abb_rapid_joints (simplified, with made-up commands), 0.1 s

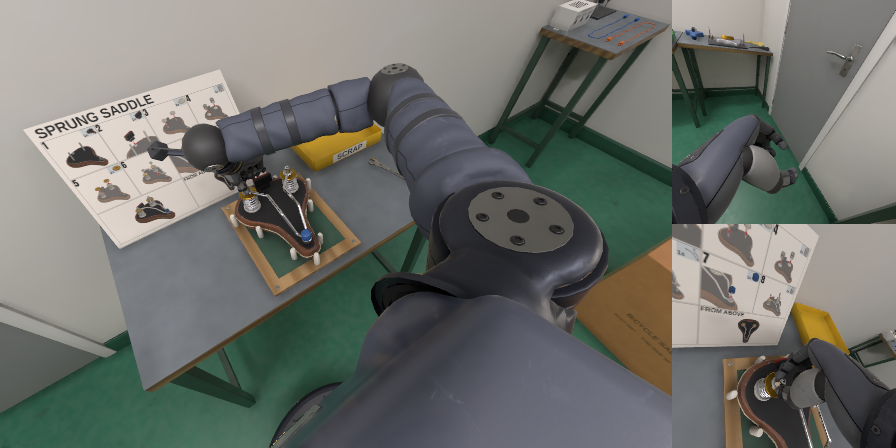R joints 79 47 -92 103 46 -95 111, 566 -281 927, 0 1 -100, 60 -80 0, 0, tips 10 36 124, 20 56 126, 7 44 71, -10 40 63, -22 41 57. L joints 8 50 -27 125 -3 -75 128, 535 303 931, 68 -31 -67, -41 -91 0, 19, tips 15 -23 125, 15 -70 125, 7 -44 74, -10 -41 66, -21 -39 60. Torso joints 715. Base. Head -50 53. Camera 98 -56 1418, 38 -46 -80, -77 -64 0
T_ROB_R: MoveAbsJ [78.7,47.0,-91.6,102.8,45.6,-95.0,110.9], v10, fine, tool0;
T_ROB_R: g_MoveTo 0.0;
T_ROB_R: Set_thumb [9.7,36.1,124.3];
T_ROB_R: Set_index [20.3,56.3,125.8];
T_ROB_R: Set_middle [6.6,43.8,71.4];
T_ROB_R: Set_ring [-9.5,40.0,62.7];
T_ROB_R: Set_little [-21.8,41.0,57.1];
T_ROB_L: MoveAbsJ [8.4,50.5,-26.7,125.4,-2.7,-75.4,128.2], v10, fine, tool0;
T_ROB_L: g_MoveTo 18.8;
T_ROB_L: Set_thumb [14.8,-23.1,124.5];
T_ROB_L: Set_index [14.9,-70.2,125.3];
T_ROB_L: Set_middle [6.7,-43.7,74.2];
T_ROB_L: Set_ring [-9.6,-40.7,66.0];
T_ROB_L: Set_little [-20.9,-38.9,59.8];
Set_torso [715.2];
Set_base [0.0,0.0,0.0];
Set_head [-50.0,53.5];

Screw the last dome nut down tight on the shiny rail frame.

T_ROB_R: MoveAbsJ [78.7,47.0,-91.6,102.8,45.6,-95.1,110.9], v10, fine, tool0;
T_ROB_R: Set_thumb [19.1,47.3,120.4];
T_ROB_R: Set_index [18.7,47.2,122.2];
T_ROB_R: Set_middle [6.6,43.7,70.9];
T_ROB_R: Set_little [-21.5,41.0,56.8];
T_ROB_L: g_MoveTo 19.5;
T_ROB_L: Set_thumb [15.0,-23.9,124.5];
T_ROB_L: Set_index [14.3,-70.2,125.2];
T_ROB_L: Set_middle [6.6,-43.7,74.0];
T_ROB_L: Set_little [-20.7,-38.8,59.8];
Set_head [-49.9,53.5];
